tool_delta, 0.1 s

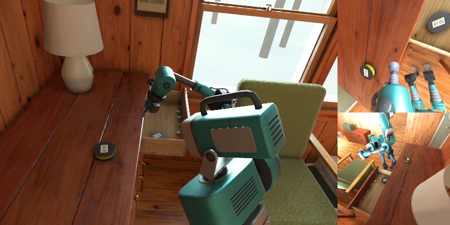R -49 552 800, -41 91 5, 79 33 52, 40. Camera 791, 5 55 83, 100 -10 0

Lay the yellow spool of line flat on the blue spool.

R475455507507503500500
